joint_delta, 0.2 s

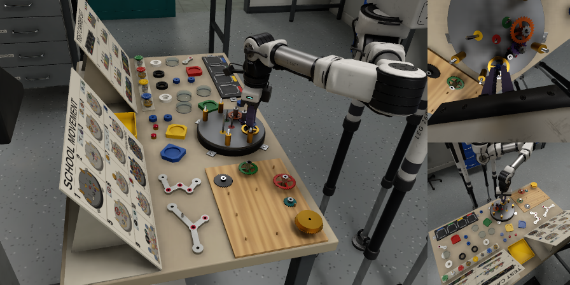R joints -67 101 90 136 82 82 -36, 574 -12 76, 0 -1 -100, -54 -84 1, 12. Torso joints 656. Base. Camera 927 861 702, -21 -76 -61, -97 24 4

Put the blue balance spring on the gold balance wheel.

R502495513500513493497489 B500500500
